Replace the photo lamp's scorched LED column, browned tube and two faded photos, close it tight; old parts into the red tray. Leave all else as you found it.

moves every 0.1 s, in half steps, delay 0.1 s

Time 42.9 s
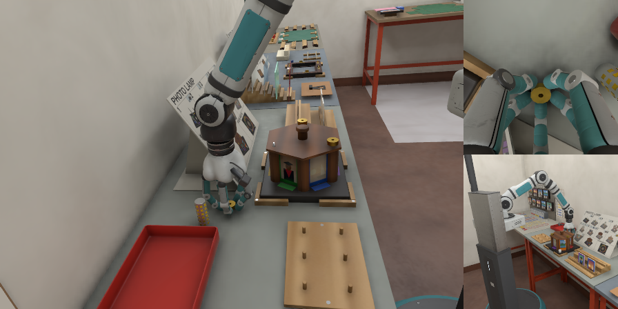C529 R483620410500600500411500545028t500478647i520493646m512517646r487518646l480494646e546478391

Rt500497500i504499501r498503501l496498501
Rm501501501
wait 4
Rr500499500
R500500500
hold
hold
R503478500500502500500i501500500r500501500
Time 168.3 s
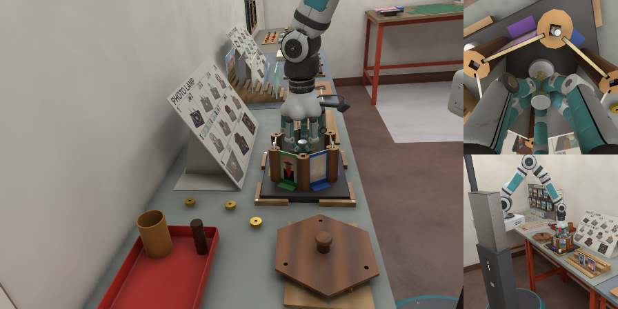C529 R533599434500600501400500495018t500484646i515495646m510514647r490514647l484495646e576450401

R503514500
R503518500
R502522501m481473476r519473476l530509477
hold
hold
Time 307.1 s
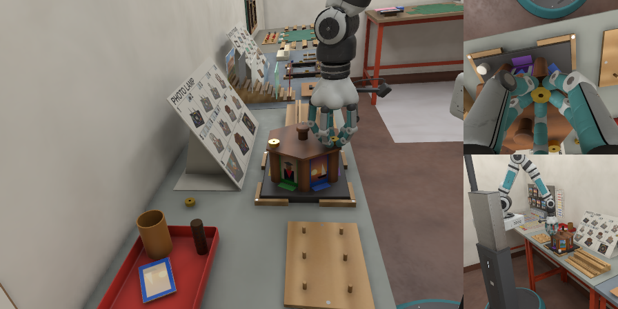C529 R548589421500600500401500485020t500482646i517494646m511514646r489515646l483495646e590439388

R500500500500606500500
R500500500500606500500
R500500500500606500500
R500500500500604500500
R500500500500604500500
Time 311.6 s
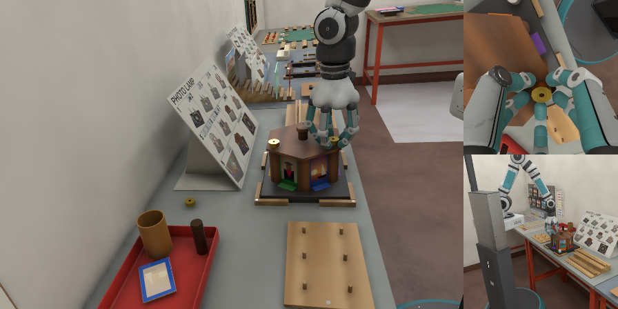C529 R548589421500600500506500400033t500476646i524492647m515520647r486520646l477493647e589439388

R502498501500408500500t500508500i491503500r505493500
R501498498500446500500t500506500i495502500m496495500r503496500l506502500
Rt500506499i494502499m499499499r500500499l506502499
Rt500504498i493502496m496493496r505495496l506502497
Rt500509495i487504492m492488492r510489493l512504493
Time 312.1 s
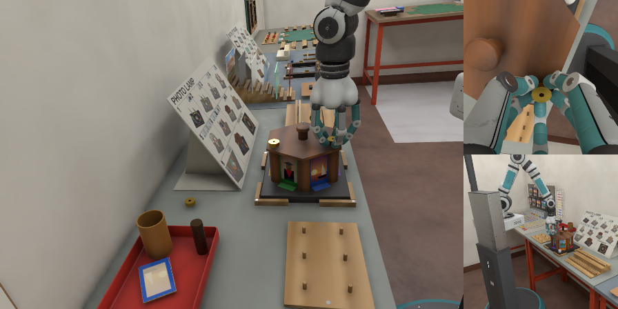C529 R548588421500600500564500423024t500481648i518494648m512517648r487516648l483494648e590439388

R503500500500514500500t500513492i481506488m488482488r514483489l518506488
R503500500500552500500
R501498498500588500500l517505489
R502498501500604500500i483509489m487485489r512485490l517503490
R502498501500606500500r511485490
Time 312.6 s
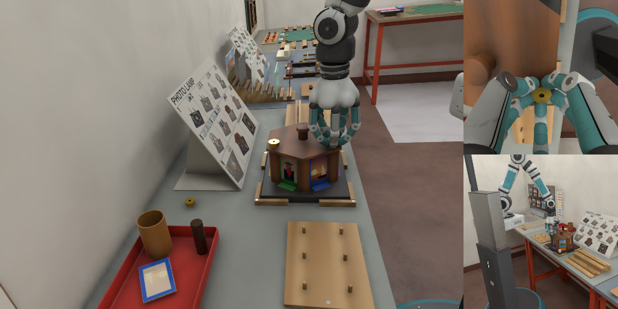C529 R548589421500600500532500405020t500483646i517492647m512514647r489515646l484496646e589439388

R501498498500606500500
R501498498500606500500
R501498498500606500500
R501498498500606500500i483510489m486486489l517502490
R500498500500604500500
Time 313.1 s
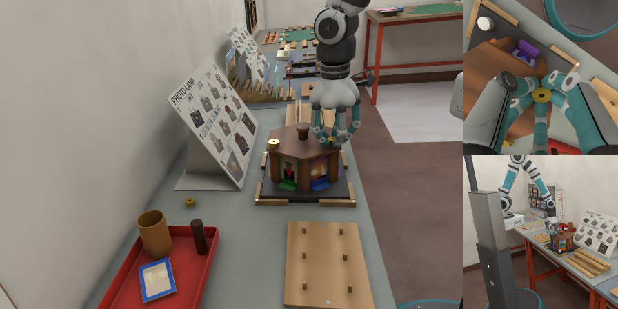C529 R548589421500600500438500422020t500483646i517493647m512515647r489515647l484496646e590439388

R498498499500604500500
R498498499501606498500
R498498499501606498500i483511489
R498498499500606500500
R497498500502606501500
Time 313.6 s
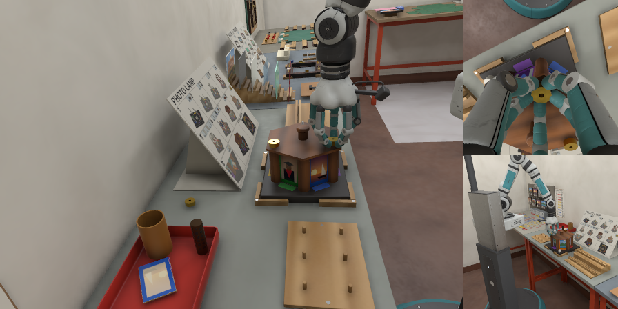C529 R548589421501600500400501509020t500482646i517493647m511515647r488514647l484495646e589439388

R497498500502606501500
R497498500500604500500
R499498502500604500500
R499498502502606501500
R499498502502606501500
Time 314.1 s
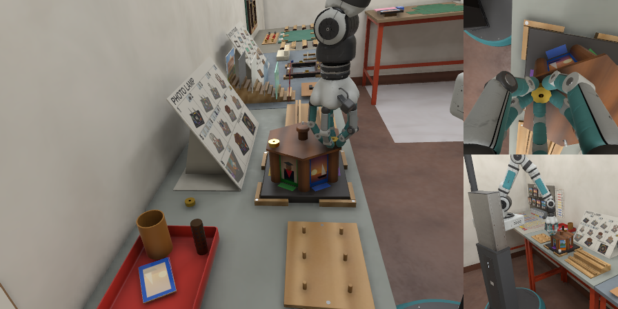C529 R548589421501600500453500588020t500482646i517494647m511515647r488514647l484495646e589439388

R499498502500606500500r513487490l518503490
R499498502500606500500
R499498502502606501500
R499498502502604501500
R500498503500604500500
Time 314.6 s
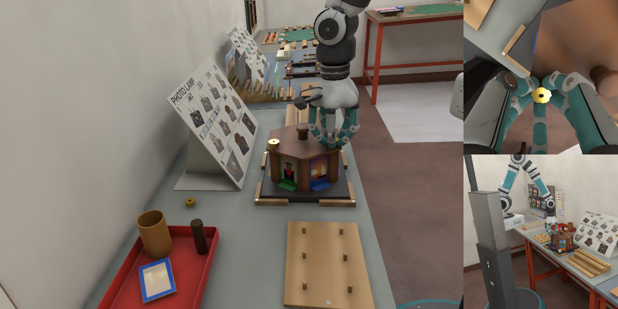C529 R548589421500600500548500587021t500483646i517494647m511515647r488514647l484495647e589439388

R500498503500606500500t500509495i487507492m491489493r511490493l514502493
R500498503502606501500t500503499i495503498m497496498r504496498l505501498
R500498503502606501500t500499500i501500500m500501500r499500500l499500500
R502498501500606500500
R502500501500600500500t500499499m500501499r500500499
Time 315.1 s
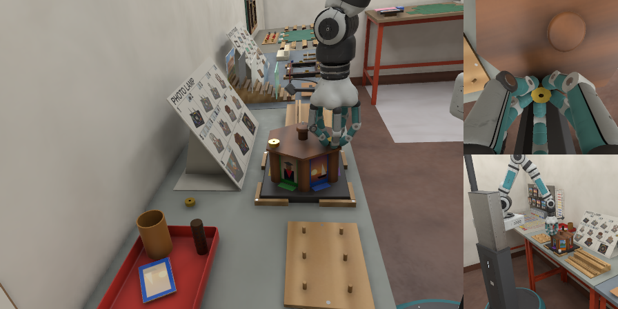C529 R548589421500600500600500507023t500481647i517493647m511516647r487515647l482495647e589439388

R500500500500534500500i501500499m500501499r500500499l500499499
R500498500500450500500t500497500i503500500m502502500r499502500l498498500
R502498501500406500500t500495500i506499499m503504500r498504499l495497499
R502498501500396500500i505499500m503503500r499505499
R501500498499394502500i503499500m502501500r500503500l497499500
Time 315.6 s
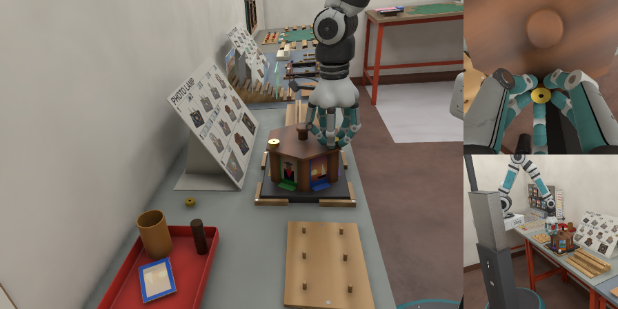C529 R548589421500600500600500504029t500478646i520493646m513519647r485517647l480493647e589439388

R501500498499394502500
R503500500500394500500
R502498501500394500500
R500498500500394500500
R500498500500396500500
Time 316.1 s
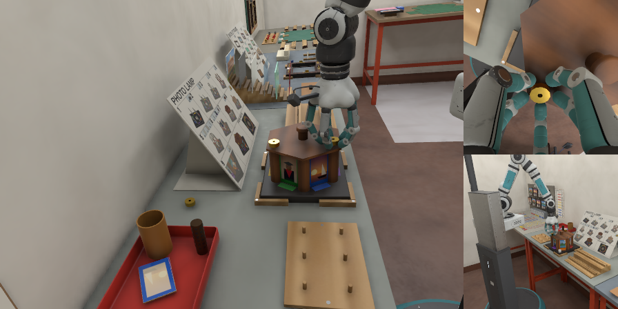C529 R548589421500600500551500586034t500476646i523492646m515520647r485520647l476492647e589439388

R501500498500396500500
R503500500500394500500
R503500500500394500500
R502498501500394500500
R500498500500394500500
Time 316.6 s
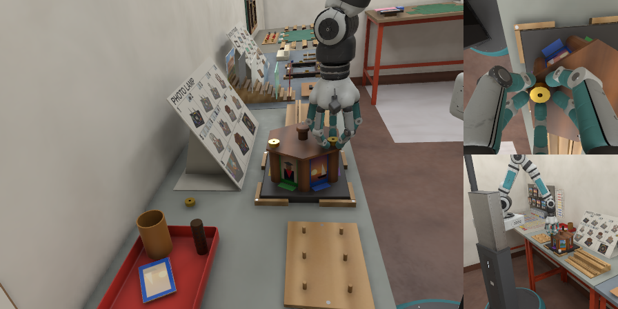C529 R548589421500600500456500590034t500476646i523492646m515520647r485520647l476492647e589439388

R500498500500396500500
R501500498500396500500
R503500500500394500500
R502498501500394500500
R500498500500394500500
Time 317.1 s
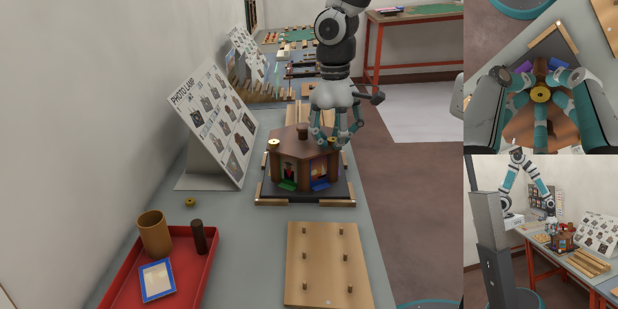C529 R548589421500600500401500512034t500476646i523492646m515520647r485520647l476492647e589439388

R500500500500394500500
R501500498500396500500
R503498500500396500500
R503498500500394500500
R502500501500394500500
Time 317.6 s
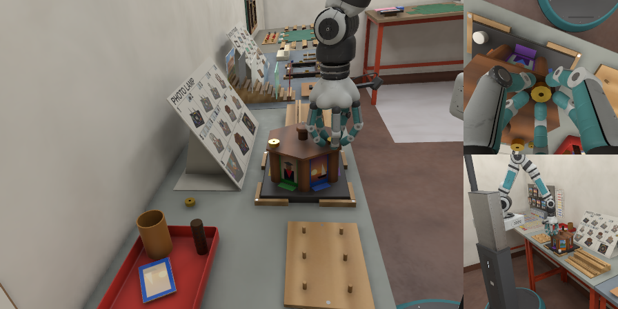C529 R548589421500600500436500424034t500476646i523492646m515520647r485520647l476492647e590439388

R500500500500394500500
R500498500500394500500
R501498498500396500500t500502500i497501500m497497500r503497500l504501500
R503498500500396500500t500506500i494502500m495495500r505494500l507503500
R502500501500414500500t500509501i491503500m495494500r505494500l505502500
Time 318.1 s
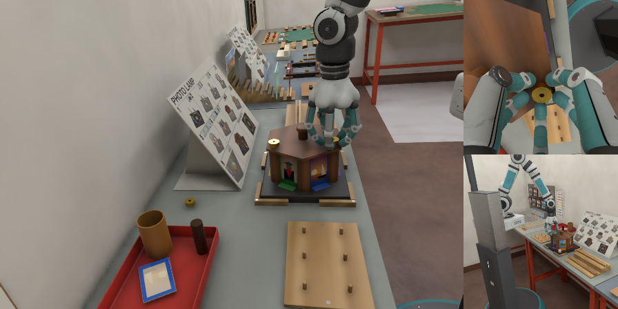C529 R548589421500600500529500404033t500476646i523492646m515519647r485520647l477492647e589439388

R500500500500456500500t500504501i495502500r503495500l506502500
Rt500499500i495502500m500499500r501499499l506502500
Rt500505497i494502497m496493496r505493496l507502497
Rt500510494i487504492m492487491r509487491l512504492
R502500501500520500500t500514492i481506488m488482488r513483488l517506488
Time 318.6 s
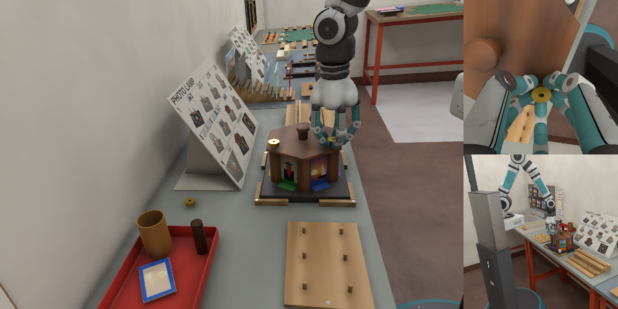C529 R548589421500600500564500423024t500480647i518494648m511517648r488516648l483494648e589439388

R502498501500560500500t500513493
R500498500502594501500i483506489
R500498500502604501500m489484489r511483489
R500498500500606500500i483507489r510483489
R500498500500606500500
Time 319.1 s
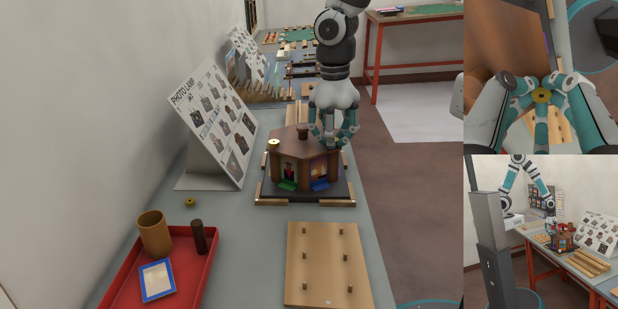C529 R548589421500600500509500400021t500482646i517493646m511515647r490516647l484495646e589439388

R500498500500606500500
R500498500500606500500
R500498500500606500500
R500498500502604501500i483509489r509483489l516504490
R500498500502604501500
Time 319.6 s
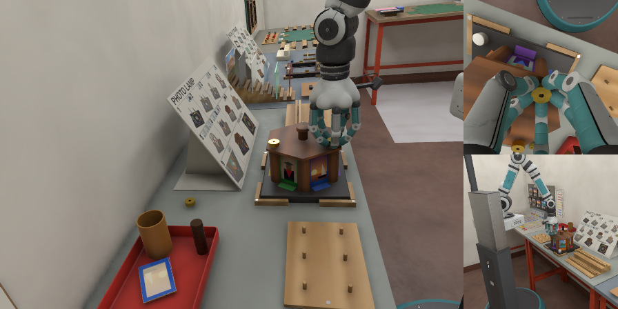C529 R548589421500600500421500438021t500482646i517493646m511515646r490516647l484495646e589439388

R500498500500606500500
R500498500500606500500
R500498500500606500500
R499498502500606500500
R499498502500606500500
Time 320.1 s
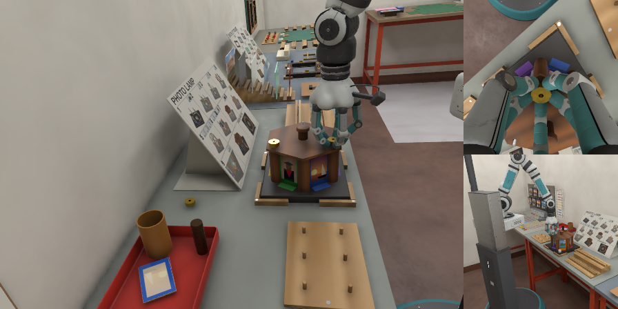C529 R548589421500600500405500532021t500482646i517494646m510515646r489515647l484494646e589439388

R499498502502606501500
R499498502502606501500
R499498502500606500500m491485490r510485490l516507490
R499498502500604500500
R499498502502604501500
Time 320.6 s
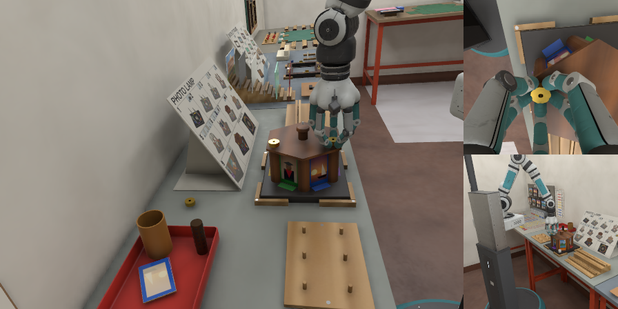C529 R548589421500600500475500597021t500482646i517494646m510515646r489515647l483494646e589439388

R499498502502606501500
R499498502500606500500
R499498502500606500500
R499498502502606501500
R500498500502606501500t500509496i489505494m494489494r507489494l511504494
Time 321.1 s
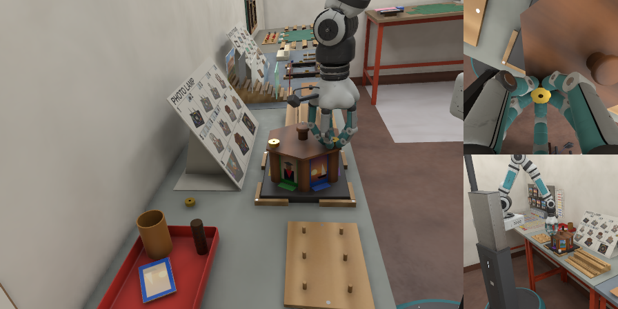C529 R548589421501600500568500574021t500482646i516494646m510515646r489515647l483494646e589440389

R502498501500606500500t500502499i497501499m499497499r502497499l503501499
R500498503500606500500t500499500i501500500m500500499r499500500l500499500
R500498500500604500500m500501500l499500500
R500498500500590500500t500499499i501500499r500500499
R500498500500518500500i501500499m500500499r500500499l499499499
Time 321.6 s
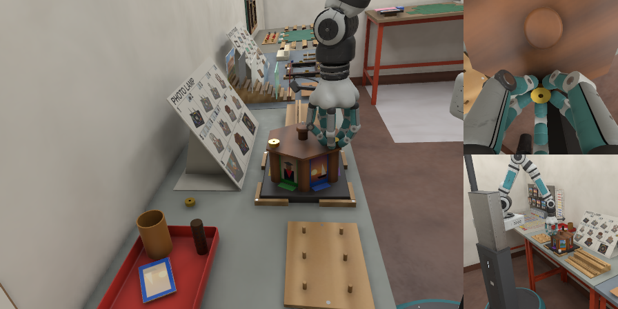C529 R548589421500600500599500484025t500480647i518493647m511517647r488517648l481494647e589439388

R502500501502438501500t500496500i503500499m502503499r498502499l497498499
R503500500502402501500i504499500m502503499r498503499l496498499
R501498498500396500500r498503499l497499500
R501498498500394500500r499502500
R502500501500394500500t500499500
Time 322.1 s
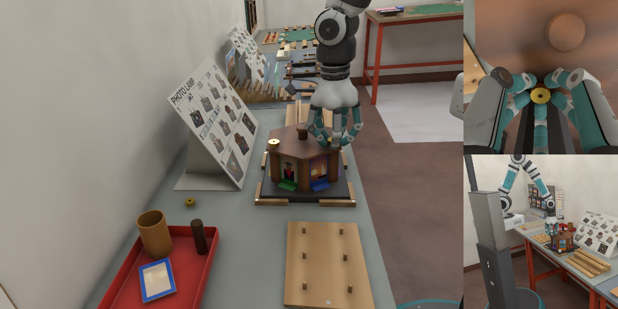C529 R548589421500600500596500527031t500477646i522492646m513520646r486520646l478493646e589439388

R502500501500394500500m501500500
R501498498500394500500i501500500r500499500l499500500
R501498498500394500500
R503500500500396500500
R502500501500396500500
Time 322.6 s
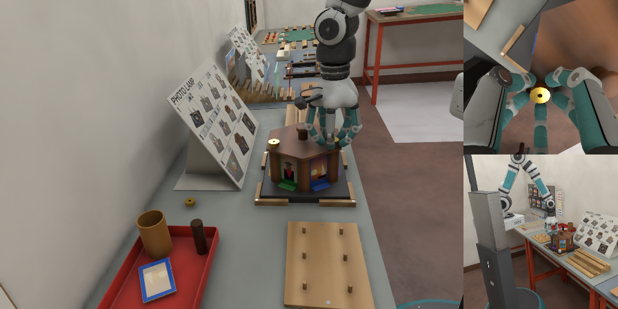C529 R548589421500600500529500596033t500476646i523492646m514520646r485520646l477492646e589439388

R500498500500394500500
R500498500500394500500
R503498500500394500500
R503500500500394500500
R500500500500396500500
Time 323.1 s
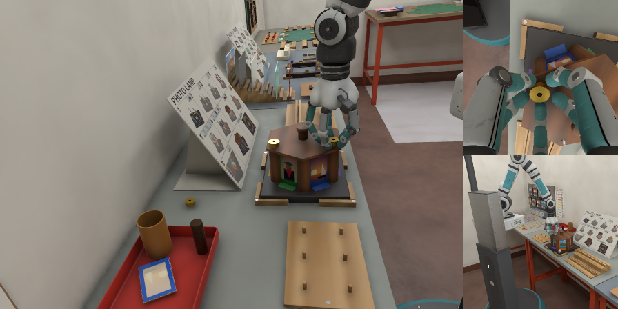C529 R548589421500600500436500577033t500476646i523492646m514520646r485520646l477492646e589439388

R500500500500396500500
R500498500500394500500
R503498500500394500500
R503498500500394500500
R500500500500394500500
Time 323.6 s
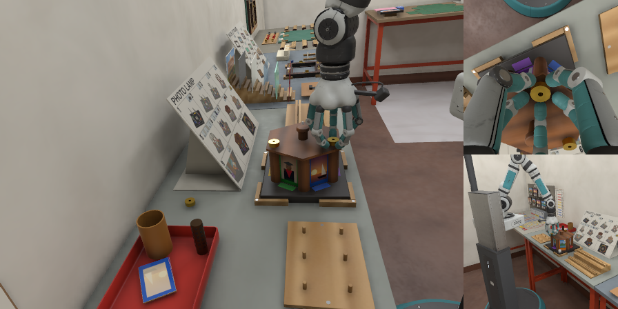C529 R548589421500600500401500488033t500476646i523492646m514520646r485520646l477492646e589439388

R500500500500394500500
R500498500500396500500
R502498501502396501500
R503498500502394501500
R503498500500394500500
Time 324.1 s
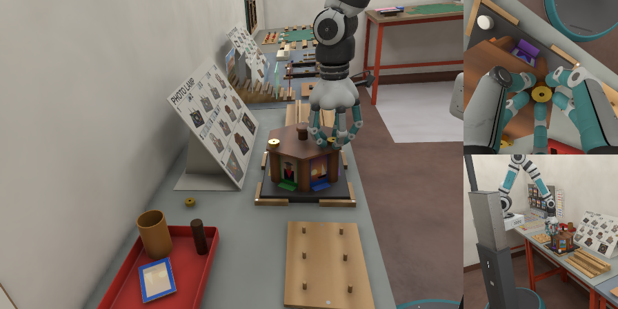C529 R548589421500600500455500410033t500476646i523492646m514520646r485520646l477492646e589439388

R501500498500394500500
R500500500500396500500t500504500i497501500m499498500r502497500l503501500
R500498500500396500500t500507500i494502500m497495500r505495500l506502500
R502498501500422500500t500509500i491503500m495492500r506492500l509503500
R503500500500464500500t500505500i496502500m496495500r503496500l504501500
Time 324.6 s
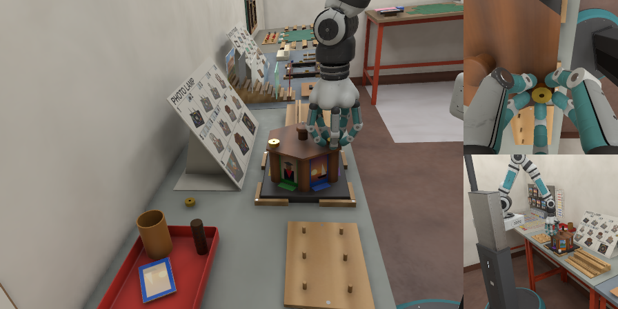C529 R548589421500600500551500414028t500479646i521493646m513518646r487518647l479493646e589439388

Rt500499500m501501500r500501499l505502500
Rt500504497i495502497m497495497r505495496l504502497
Rt500510495i488504494m493490494r510489493l511504494
R500500500500528500500t500514493i483506490m489484490r513484490l516506490
R500498500500570500500t500512494i485505491m491486491r512486491l514505491
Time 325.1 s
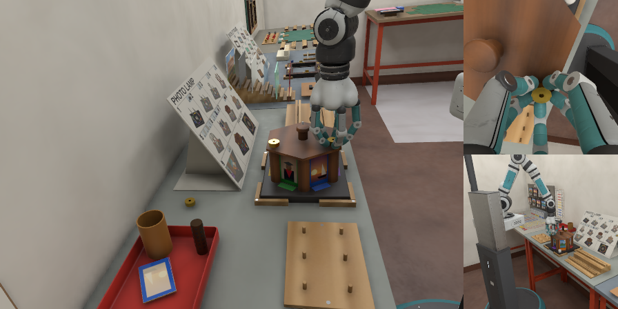C529 R548589421500600500564500423023t500482646i517494646m511516646r488515647l483494646e589439388

R503498500500598500500i485506491l515504492
R503498500500606500500t500512493i484508490m488487490r511485490l515503491
R503498500500606500500t500513493i483509490m487486490r511484490l517502491
R501498498500606500500
R501498498500606500500
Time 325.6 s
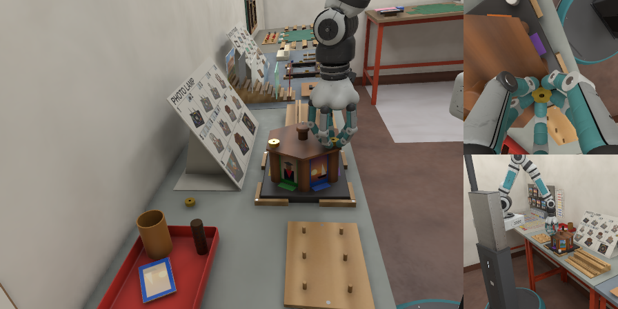C529 R548589421500600500485500401021t500483646i516493646m512515646r489515647l484496646e589439388

R501498498500606500500i484510489
R500498500500604500500
R498498499500604500500
R498498499500606500500
R498498499500606500500
